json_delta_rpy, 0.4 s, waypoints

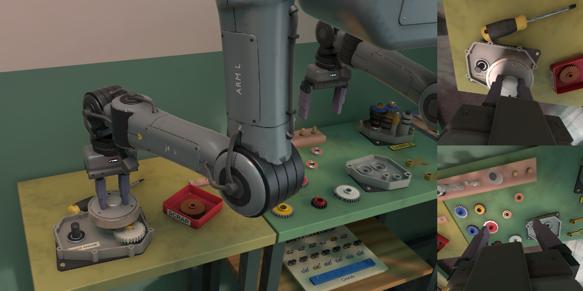R 429 -221 156, 0 0 -100, 0 -100 0, 94. L 319 350 90, 0 0 -100, 0 -100 0, 34. Base. Camera -480 511 682, 78 -38 -50, -41 -91 5

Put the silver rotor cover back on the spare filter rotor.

{"right": {"position": {"x": -0.2, "y": -0.1, "z": 0.3}}, "left": {"position": {"x": -1.0, "y": -0.2, "z": -1.0}, "rotation": {"roll": -0.1, "pitch": 0.0, "yaw": 0.0}, "grip": 0.50}, "base": {"forward": 0.0, "left": 0.2, "turn_left": 0.0}}
